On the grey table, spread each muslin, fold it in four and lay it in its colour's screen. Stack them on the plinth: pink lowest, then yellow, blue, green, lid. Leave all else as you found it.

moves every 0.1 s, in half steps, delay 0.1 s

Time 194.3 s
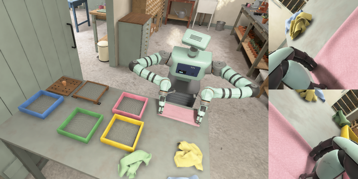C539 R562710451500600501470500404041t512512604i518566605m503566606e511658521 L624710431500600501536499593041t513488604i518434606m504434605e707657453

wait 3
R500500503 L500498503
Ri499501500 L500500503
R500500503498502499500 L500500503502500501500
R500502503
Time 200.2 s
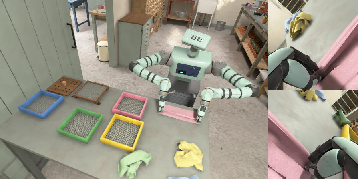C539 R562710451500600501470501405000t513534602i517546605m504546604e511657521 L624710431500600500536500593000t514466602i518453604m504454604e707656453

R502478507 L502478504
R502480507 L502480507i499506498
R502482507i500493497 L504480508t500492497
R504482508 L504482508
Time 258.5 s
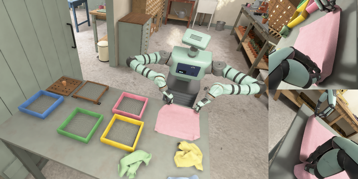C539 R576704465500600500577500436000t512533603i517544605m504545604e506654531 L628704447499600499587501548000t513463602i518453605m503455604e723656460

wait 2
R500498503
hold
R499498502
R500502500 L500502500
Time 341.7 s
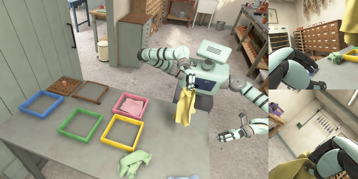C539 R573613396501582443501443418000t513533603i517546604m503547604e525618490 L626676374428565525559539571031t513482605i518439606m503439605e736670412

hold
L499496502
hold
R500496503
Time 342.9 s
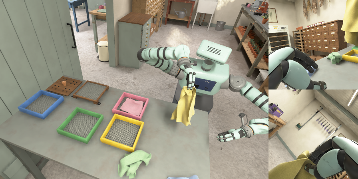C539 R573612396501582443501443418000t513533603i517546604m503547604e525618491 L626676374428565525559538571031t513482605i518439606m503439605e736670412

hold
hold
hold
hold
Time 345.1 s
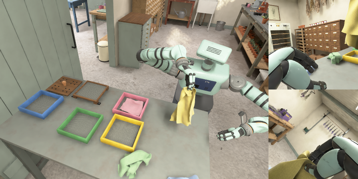C539 R574614397507584447514446417000t513533603i517546604m503547604e523620491 L626675376427563526557535575031t513482605i518439606m503439605e737668413

R502510507509468502500 L505494522510494500500e511480506
R502508507509468502500 L505496522510494500500e511478506
R501508508510468503500 L505494522509494502500
R502510507509468505500 L505496522510492500500
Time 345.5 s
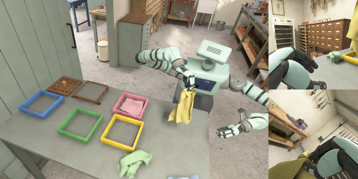C539 R574617399517588456535453419000t514533603i517546604m503547604e522623491 L628675381425561527553530580031t513482605i518439606m503439605e741663414

R502510507509468505500 L505496522510492500500
R502510507510468503500 L504496524510494500500
R502510507510468503500 L504496524510494500500
R502510507508468506500 L502496523510494500500
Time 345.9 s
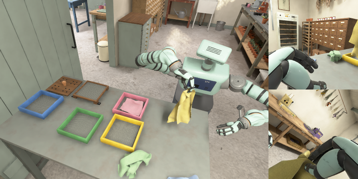C539 R575620400524592468555460427000t514533603i517546604m503547604e522626487 L629675385423558527548523585031t513482605i518439606m503439605e743661416

R504510508505468507500 L499496520510494500500
R502512510507468508500e513502472 L496494520510494500500
R501512508505468509500e514504470 L495496519510494500500
R501510508505468509500e516510464 L495496519510494500500
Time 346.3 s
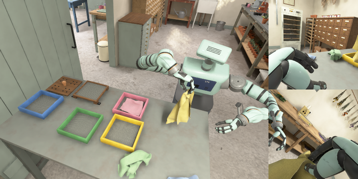C539 R575623402525594478574467441000t514533603i517546604m503547604e523628481 L628674389422556528543517589031t513482605i518439606m503439605e744661417

R502512507505468509500e520514457 L493496518510494500500
R502512507504468511500e521520455 L493496518510494500500
R504512508504470511500e522518454 L493496518510494500500
R504510511505468509500e531532443 L495494519510494500500
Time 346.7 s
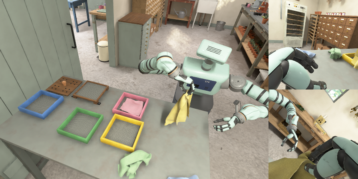C539 R575626403522597487588475461000t514533603i517546604m503547604e527631474 L627674393420553528539510592031t513482605i518439606m503439605e743662416

R506510512507468511500e545554426 L495494519509494502500
R504510508505474509500e561570415 L495496519509496502500
R499508502502486504500i500493498e548548438 L495498516510496500500
Re522520476 L497496510
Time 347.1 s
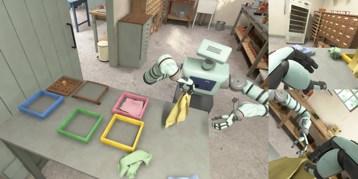C539 R576629405518598495596481479000t514533603i517546604m503547604e535642459 L626674396419551529535503594031t513482605i518439606m503439605e742663416

hold
R501496506500500503500t500509497m500497499
hold
hold
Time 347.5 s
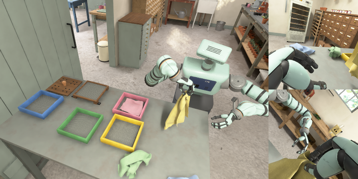C539 R575629405517598495596482480000t514533603i518545605m503546604e538644457 L625673397419550529534502594031t513482605i518439606m503439605e742663415

Ri499493497
hold
L499496504
hold
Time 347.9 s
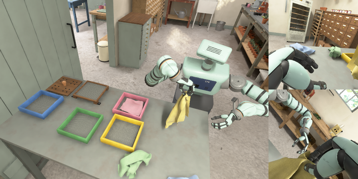C539 R575629405517598495596482480000t514533603i518545605m503546604e538644457 L625673397419550529534501594031t513482605i518439606m503439605e742663415

L497496503
hold
hold
hold
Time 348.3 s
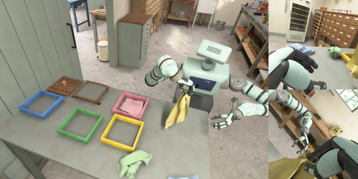C539 R575629405517598495596482480000t514533603i517545605m503546604e538644457 L625673397419550529534502594031t513482605i518439606m503439605e742663415

hold
hold
hold
hold
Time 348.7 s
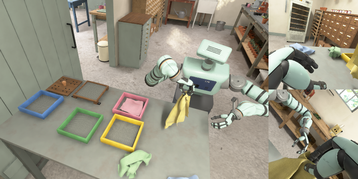C539 R575629405517598495596482480000t514533603i517545605m503546604e538644457 L625673397419550529534502594031t513482605i518439606m503439605e742663415

hold
hold
hold
L492494507502498501500t500498500i500502500m500501500
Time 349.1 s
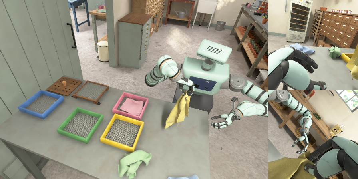C539 R575629405517598495596482480000t514533603i517545605m503546604e538644457 L625673397419550529534502594031t513482605i518439606m503439605e742663415

L478492511t500496499i500504499
L467490515502500501500t501492498i500506498m500502499
L461488517502500501500t500499500i500501500m500502500
L458486520502498504500
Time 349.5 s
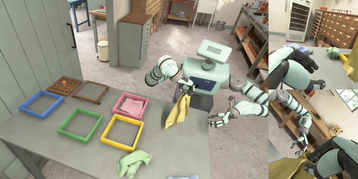C539 R575629405517598495596482480000t514533603i517545605m503546604e538644457 L618672400418549529534500594022t513477604i518444604m503441605e735666411

L458486520502498504500
L468488518
L478492511502500501500
L489494507
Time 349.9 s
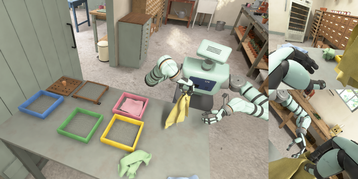C539 R575629405517598495596482480000t514533603i517545605m503546604e538644457 L612670403417547529533500594026t513480605i518442606m503442605e728668407

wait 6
L502496501
hold
hold
hold
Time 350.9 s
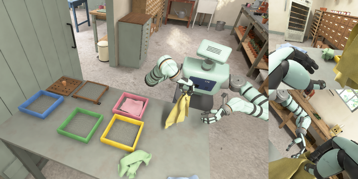C539 R575629405517598495596482480000t514533603i517545605m503546604e538644457 L611670403417547529533500594026t513480605i518442606m503442605e727668407

L494496501500508500500t500499500i500501500m500501500
L487494497498516499500
L481490492498522499500
L476488491498528499500
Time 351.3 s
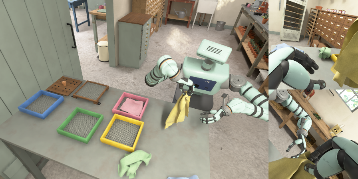C539 R575629405517598495596482480000t514533603i517545605m503546604e538644457 L609669402420548536541500591024t513479605i518442606m503442605e726667406

L474486491498530499500
L474486491498530499500
L474486491498530499500
L474486491498530499500
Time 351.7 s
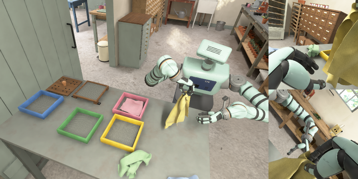C539 R575629405517598495596482480000t514533603i517545605m503546604e538644457 L603667400432549555563500578024t513479605i518443606m503443605e719664403

L472486493497530500500
L472488493497530500500
L472488493498530499500
L474488494498528499500
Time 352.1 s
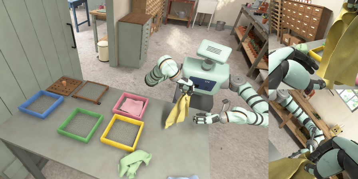C539 R575629405517598495596482480000t514533603i517545605m503546604e538644457 L597665398445550567577500564024t513479605i518443606m503443605e710666401

L479496506500518500500
L483506517500508500500
L488510521
L490510522
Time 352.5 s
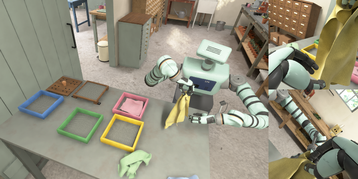C539 R575629405517598495596482480000t514533603i517545605m503546604e538644457 L593665400454550573584500554024t513479605i518443606m503443605e701668400

L491508518
L494504513
hold
hold
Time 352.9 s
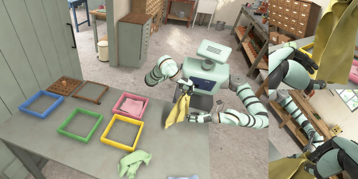C539 R575629405517598495596482480000t514533603i517545605m503546604e538644457 L591667403453550573584500554024t513479605i518443606m503443605e700669400

hold
L500498503
hold
L499498504
L498500509
L496502512
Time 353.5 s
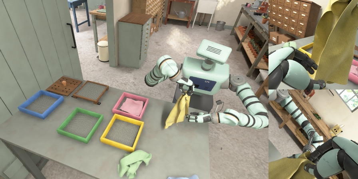C539 R575629405517598495596482480000t514533603i517545605m503546604e538644457 L591668404453550573584500554024t513479605i518443606m503443605e700669400

L494502513
L496500512
L498500509
hold
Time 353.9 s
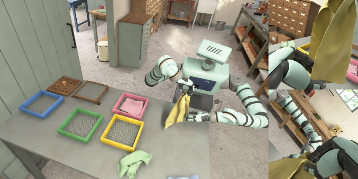C539 R575629405517598495596482480000t514533603i517545605m503546604e538644457 L589669406453550573584500554024t513479605i518443606m503443605e699670400

L500498503
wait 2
Lt500497500i500504500m500503500
Lt500495500i500506500m500505500
Lt500495500i500506500
Lt500495500i500506500m500505500
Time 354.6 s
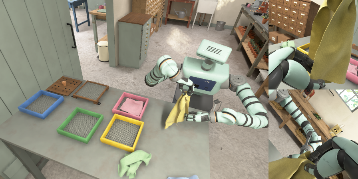C539 R575629405517598495596482480000t514533603i517545605m503546604e538644457 L589669406453550573584500554019t513477605i518445606m503445605e699670400

Lt500495500i500506500m500505500
Lt500495500i500506500m500505500
Lt500495500i500507500m500505500
Lt500495500i500507499m500505500
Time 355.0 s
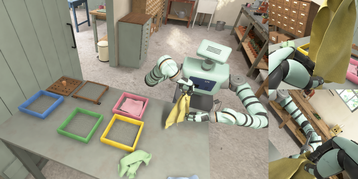C539 R575629405517598495596482480000t514533603i517545605m503546604e538644457 L589669406453550573584500554007t513471605i518452606m503451605e699670400

Lt500495500i500507499m500505500
Lt500494500i500506498m500505500
Lt500493499m500505500
Lt500493499i500503499m500505500
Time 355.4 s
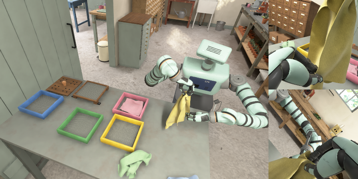C539 R575629405517598495596482480000t514533603i517545605m503546604e538644457 L589669406453550573584500554000t513468606i518458606m503456605e699670400

Lt501492498i499504499m500501500
Lt501486496i499508497m501502498
Lt502481493i498512495m501504497
Lt502481493
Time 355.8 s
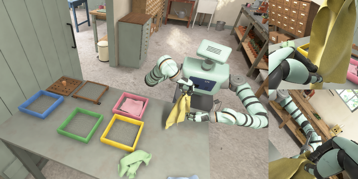C539 R575629405517598495596482480000t514533603i517545605m503546604e538644457 L589669406453550573584500554000t512467606i519458605m503458606e699670400

hold
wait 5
R500498503501508498500 L510490500496496502500
R499498502500516497500 L519482495490492500500
R497498503500522497500 L529474490486490499500e530466498
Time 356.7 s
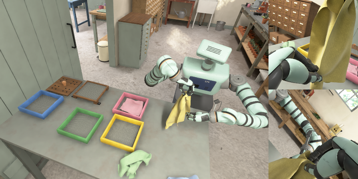C539 R575629405518598495596482478000t514533603i517545605m503546604e537644457 L590668405452551572583501555000t512466606i519459605m504459605e700669400

R496498505500528497500 L534468486481486498500e536460501
R496498505500530497500 L535466485480484496500e536462503
R496498505500530497500 L535466485480486496500
R495500503500528497500 L529466487478488495500
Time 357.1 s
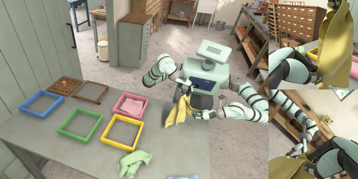C539 R574629405518598491589480459000t514533603i517545605m503546604e534648459 L596663402446560559578507563000t512466606i519459605m504459605e708661401

R495500503498526496500 L522466489475488493500
R495502503498526496500 L518466491472488490500
R495500506497526497500 L516464493472488490500
R495500506497526497500e491518508 L518464494474490491500
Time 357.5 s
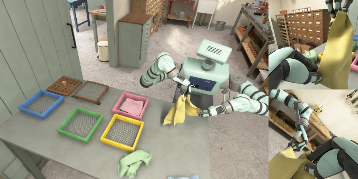C539 R573630405518597486578477441000t514533603i517545605m503546604e530651462 L602656398445573541572516568000t512466606i519459605m504459605e713652402

R495500503497526497500 L519464492474490491500
R496502505497526497500 L518466491472488490500
R496500505497526497500 L516466493472488490500
R496500505497526497500 L514466496475490490500
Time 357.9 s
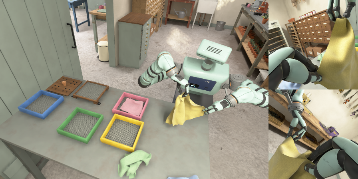C539 R572631405517597480564474428000t514533603i517545605m503546604e527654465 L605650395448583520567526569000t512465605i519459605m504459605e715643404

R496500505495526496500 L511466496477492487500
R497502503495528496500 L508466496479492485500
R497502503497530497500 L506468499480492484500
R499502504496530499500e494502508 L504470501480492481500
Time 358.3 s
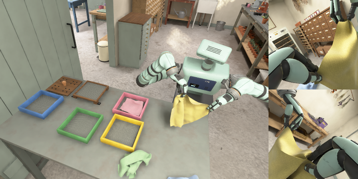C539 R570632406514595474544470415000t513533603i517545605m503546604e524654470 L608642393456590499565532568000t512465605i519459605m504459605e713633406

R499502504496530499500 L504468501480492481500
R499500502496530499500 L504468501480492484500
R500500503496528499500 L504468501481492485500
R502500504497522497500 L504476501484492487500
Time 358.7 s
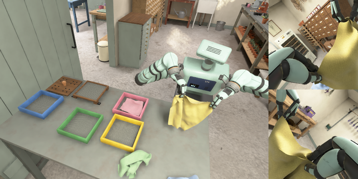C539 R570633406509595469526467409000t513533603i517545605m503546604e522653472 L609637392468593485566534567000t512465605i519459605m504459605e709627407

R500498503498516499500 L503484503489494491500
L502490501494498495500
R502498501500502500500 L502494501
hold
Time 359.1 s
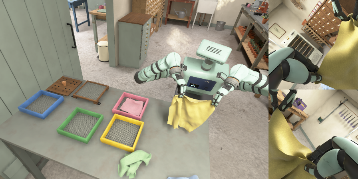C539 R569633406506594466514466407000t513533603i517545605m503546604e521652473 L610633392475594475566535567000t512465605i519459605m504459605e707623408

hold
hold
hold
hold
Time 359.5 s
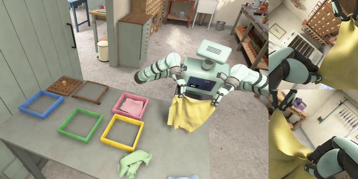C539 R569633406506594466514466407000t513533603i517545605m503546604e521652473 L610633391475594475566535567000t512465605i519459605m504459605e707623408

hold
hold
hold
hold
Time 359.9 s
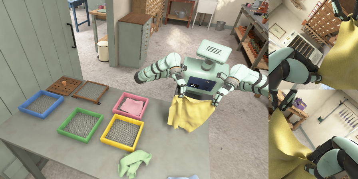C539 R569633406506594466514466407000t513533603i517545605m503546604e521652473 L610633391475594475566535567000t512465605i519459605m504459605e707623408

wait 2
R500502503504504495500 L500490503499500502500
R500510503507506488500 L499482504497500503500
R499516504512508479500 L495474506495500503500
R499520507516508474500 L492468507493500505500
